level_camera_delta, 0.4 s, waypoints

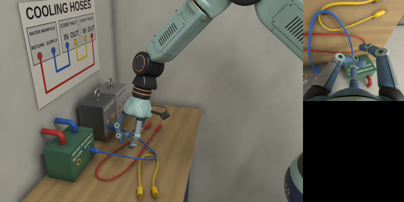R -67 467 711, -24 94 -24, -65 -33 -68, 32, tips 0 23 116, 21 12 147, -21 12 147. Base. Camera 565, 0 41 91, 100 0 0

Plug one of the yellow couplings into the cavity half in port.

R524507417495437503499t500500500i500500500m500500499
